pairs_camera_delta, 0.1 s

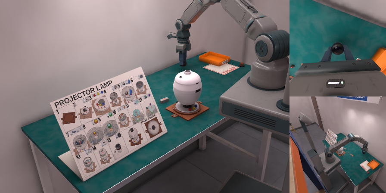R 227 -208 1871, 6 88 48, 46 -45 76, 39. Base. Camera 790, -5 -88 -48

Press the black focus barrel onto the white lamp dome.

position x=-5 y=-6 z=-61 rotation rx=-0.9 ry=-15.8 rz=-8.6 grip=-2
